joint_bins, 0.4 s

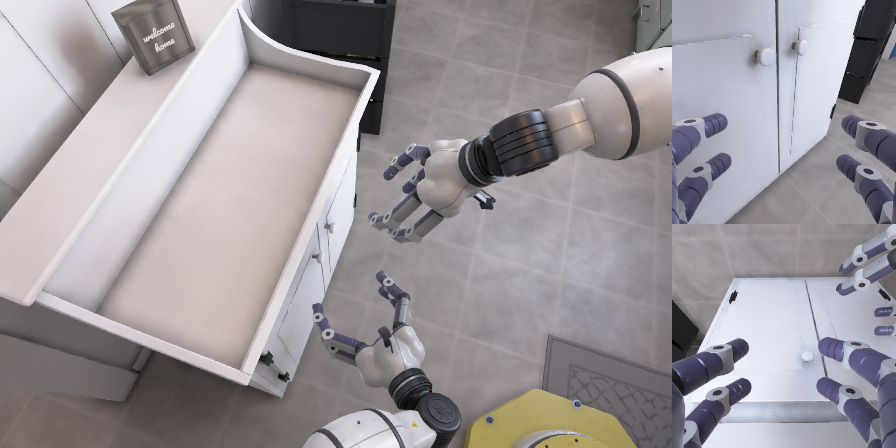R joints 104 8 -106 89 -102 50 133, 794 182 611, 37 38 -85, -72 70 0, 89, tips 29 -58 234, 29 57 235, -29 58 234, -29 -59 234. L joints 73 51 -123 128 -23 -84 -154, 670 337 422, 92 4 -39, 5 -100 0, 148, tips 29 87 234, 29 -87 234, -29 -86 235, -29 87 235. Torso joints 314. Camera 418 487 1432, 41 -18 -89, -42 -91 -1

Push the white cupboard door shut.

done
